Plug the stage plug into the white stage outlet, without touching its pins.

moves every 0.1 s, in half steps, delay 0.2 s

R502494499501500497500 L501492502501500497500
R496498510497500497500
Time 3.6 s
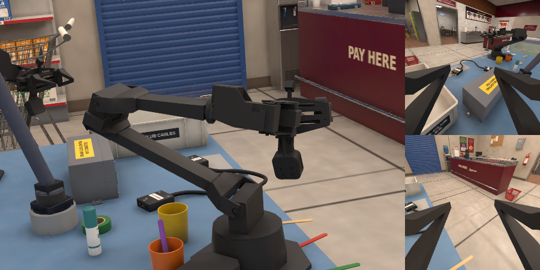C516 R547571523547520586588490454066 L399570646583511446446497416066

R486504525492498497500
R474510547491490499500
R462516565493478503500
R453518577494468507500
R451520582492466507500
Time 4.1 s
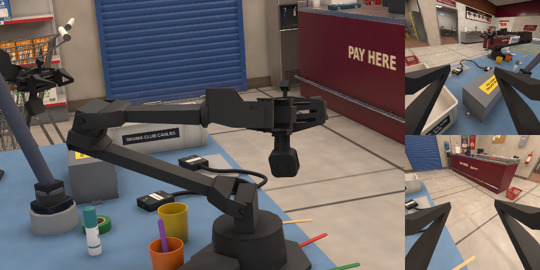C516 R542573531540524589592489462066 L399570646583511446446497416066

R451522587490470508500
R449520594489472504500
R444516607487476499500
R441518615483478496500
R433518622481480495500
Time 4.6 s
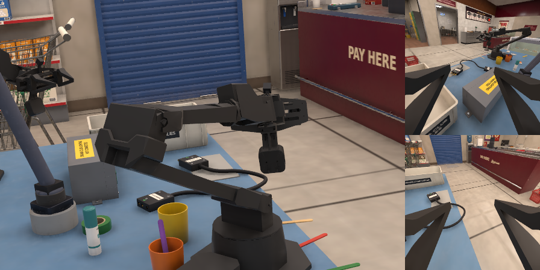C516 R532579547519533592598492482066 L399570646583511446446497416066

R431518623481480495500
R431520623481480497500
R429520624482478499500
R429522624483476500500
R429524624484474502500
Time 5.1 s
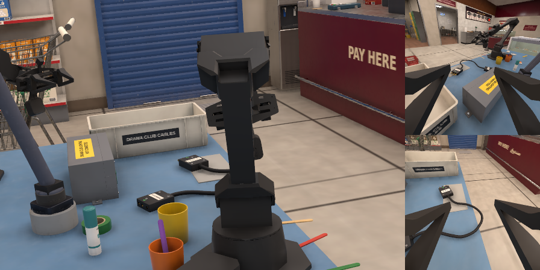C516 R516587573504549587599489501066 L399570646583511446446497416066

R426528622484470504500
R425530623484468504500
R424530621484466504500
R424532621486464503500
R427534618489464500500
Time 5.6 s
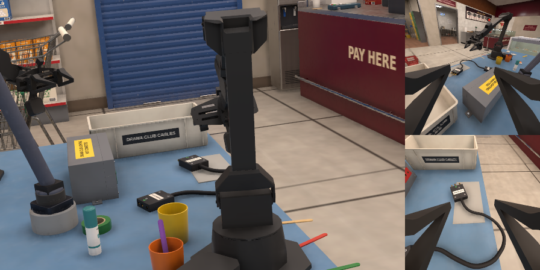C516 R503595595488559580598494520066 L399570646583511446446497416066

R425542612489466500500
R431556601490470502500
R444564585489474500500
R465562562489478500500
R480546541492484501500
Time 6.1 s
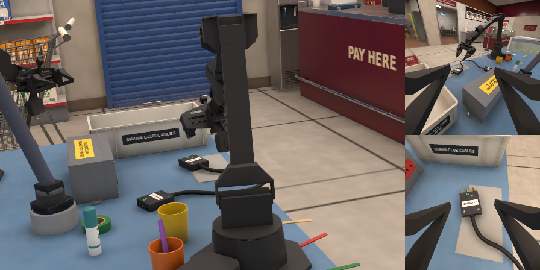C516 R490608615471567568591498542066 L399570646583511446446497416066

R491522525496490501500
R499502518
hold
hold
hold
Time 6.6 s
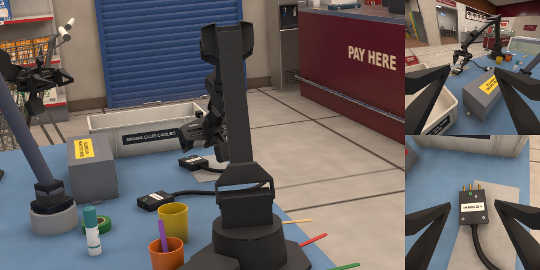C516 R487616619466571562588501548066 L399570646583511446446497416066

R496496512
R493508516
R490522519504500500500
R491526521506500500500
R491524521506500498500
R495520519
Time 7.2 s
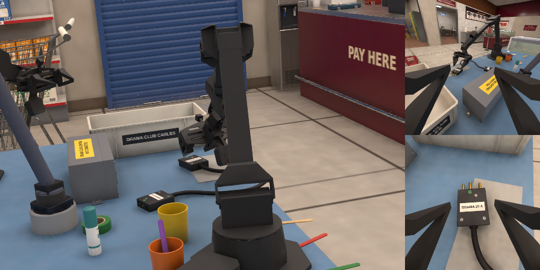C516 R486621620465571561587500549066 L399570646583511446446497416066

R496508517
R498498516
hold
hold
hold
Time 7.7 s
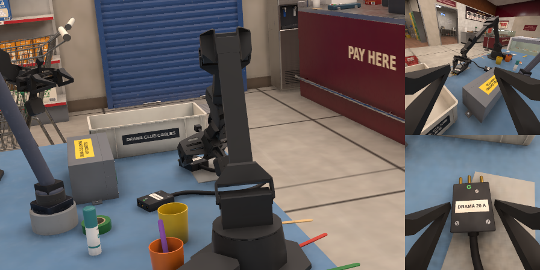C516 R486626621466571561587499549066 L399570646583511446446497416066

R498482512504500500460
R498482512504500500460
R498482512504500500460
R498482512504500500460
R498482512504500500490
